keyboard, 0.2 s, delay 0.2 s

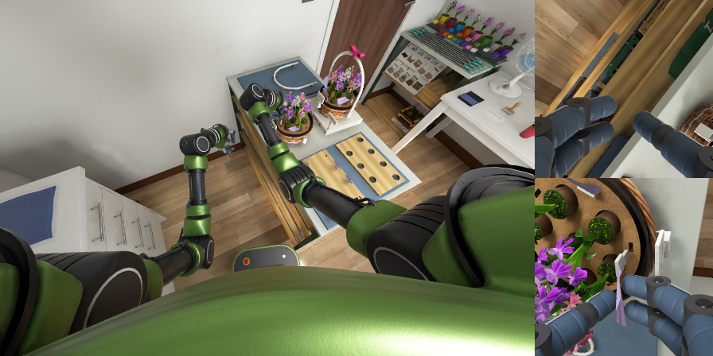R 49 618 649, 18 91 37, -85 34 -40, 3, tips 0 -14 144, 12 7 146, -12 7 146. L -163 652 498, 20 91 36, 43 -41 80, 13, tips 0 16 145, 12 -14 146, -12 -15 146. Base. Camera 804, 0 89 45, 100 0 0

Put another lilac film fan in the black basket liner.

R> a1 f2 s3 x3
